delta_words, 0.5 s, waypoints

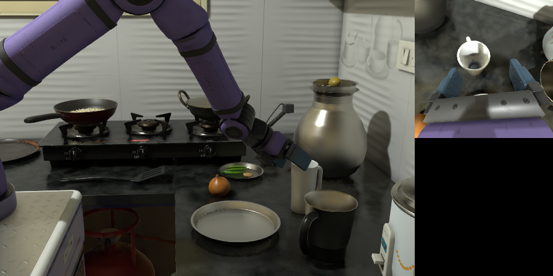R 218 387 1078, 77 61 17, 40 -26 -88, 94. Camera 541, 0 29 96, 100 0 0

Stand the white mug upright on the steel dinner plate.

R left 14 down 24 near 3 tipaway 17 ccw 9 tipright 19 open 1
